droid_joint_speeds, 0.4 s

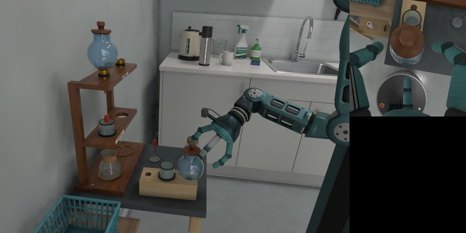R joints 33 -17 117 61 -83 72, 400 -33 150, 56 5 -83, -34 -90 -28, 100, tips 0 -58 153, 50 29 153, -50 29 152. Torso joints 711. Camera 493 678 588, 0 -92 -40, -100 -3 5

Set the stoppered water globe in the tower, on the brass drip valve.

[-0.16, 0.14, -0.43, 0.03, 0.29, -0.20, 0.32, 0.000, 0.000, 0.000, 0.000, 0.000, 0.000, 0.000, 0.000, 0.000, 0.000]
